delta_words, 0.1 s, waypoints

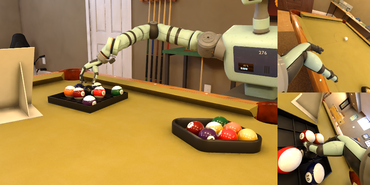R -235 304 1293, -12 99 5, -99 -12 -12, 30, tips 66 21 90, 18 73 105, 3 56 105. L 796 106 825, -81 47 -36, -54 -35 76, 81, tips 13 10 103, 18 -89 104, 3 -89 105. Base. Camera 379, 0 27 96, 100 0 0

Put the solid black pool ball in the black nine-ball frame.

R right 4 tipnear 1 cw 8 open 1t501500500m499501500 L near 1 B500500500
